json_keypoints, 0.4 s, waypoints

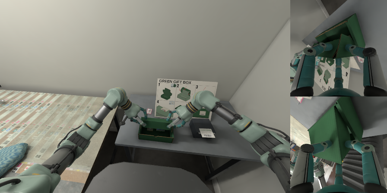R 491 -107 131, -13 57 -81, -91 -39 -12, 40, tips 0 -29 146, 23 14 146, -23 15 146. L 495 58 134, -1 -56 -83, 1 83 -56, 38, tips 0 28 146, 25 -12 146, -22 -13 145. Base. Head 6 41. Camera 109 7 680, 75 8 -66, 10 -99 0
{"right": {"points": [507.4, -175.3, 228.8, 518.7, -95.5, 135.0, 464.0, -118.9, 127.6], "thumb": [0.0, -29.0, 145.7], "index": [23.4, 13.9, 145.6], "middle": [-23.2, 15.3, 146.3]}, "left": {"points": [495.9, 125.5, 232.8, 494.8, 82.1, 117.2, 494.3, 34.1, 149.8], "thumb": [0.0, 28.3, 145.9], "index": [24.7, -12.1, 145.5], "middle": [-21.8, -12.7, 145.3]}, "base": [0.0, 0.0, 0.000], "head": [0.100, 0.720]}

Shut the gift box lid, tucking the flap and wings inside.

{"right": {"points": [485.9, -154.1, 229.7, 501.8, -96.8, 123.4, 464.9, -115.3, 116.2], "thumb": [0.0, -22.6, 143.9], "index": [17.6, 8.8, 143.3], "middle": [-17.3, 8.1, 142.8]}, "left": {"points": [469.9, 106.7, 233.3, 487.1, 83.9, 113.4, 483.0, 32.4, 135.9], "thumb": [0.0, 25.7, 145.4], "index": [25.4, -14.1, 146.2], "middle": [-21.5, -11.1, 145.3]}, "base": [0.1, 0.0, 0.000], "head": [0.113, 0.718]}
